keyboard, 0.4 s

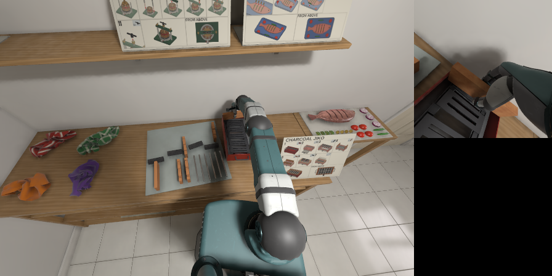R 201 827 787, 6 100 -7, -5 7 100, 28, tips 15 25 124, 21 69 125, 5 68 125. Base. Head 7 55. Camera 953, 0 82 57, 100 0 0

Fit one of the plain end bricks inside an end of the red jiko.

> r20
